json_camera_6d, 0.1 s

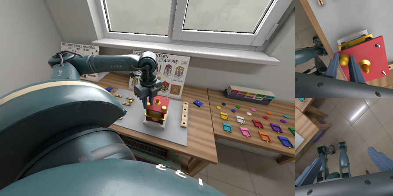R 386 123 85, 0 74 67, 66 50 -56, 110. L 3 30 508, 0 74 67, 80 -41 45, 23. Base. Head 48 42. Camera 530, 0 -74 -67
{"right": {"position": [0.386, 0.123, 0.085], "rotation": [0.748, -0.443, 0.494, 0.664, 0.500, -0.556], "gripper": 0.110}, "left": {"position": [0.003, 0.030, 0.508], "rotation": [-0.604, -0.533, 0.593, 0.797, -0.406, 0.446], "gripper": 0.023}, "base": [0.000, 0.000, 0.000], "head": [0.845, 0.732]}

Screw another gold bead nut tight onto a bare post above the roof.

{"right": {"position": [0.386, 0.123, 0.085], "rotation": [0.748, -0.443, 0.494, 0.664, 0.500, -0.556], "gripper": 0.110}, "left": {"position": [0.003, 0.031, 0.509], "rotation": [-0.244, -0.649, 0.721, 0.970, -0.166, 0.179], "gripper": 0.000}, "base": [0.000, 0.000, 0.000], "head": [0.845, 0.732]}
